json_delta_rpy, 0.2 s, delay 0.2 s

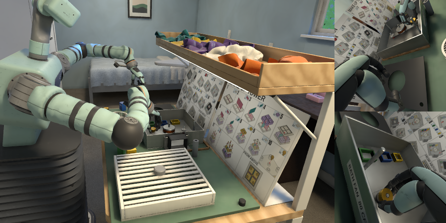R 512 -41 50, -1 -1 -100, 85 52 -1, 19, tips 12 24 104, 17 57 105, 3 55 105. L 498 285 146, 1 0 -100, -64 77 0, 19, tips 14 -17 90, 14 -61 92, 5 -36 62. Base. Camera 296 -978 521, 27 89 -37, 96 -27 4

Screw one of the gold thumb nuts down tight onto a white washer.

{"right": {"position": {"x": 0.0, "y": 0.4, "z": 0.3}, "rotation": {"roll": -0.2, "pitch": -0.3, "yaw": -23.1}, "grip": 0.05}}
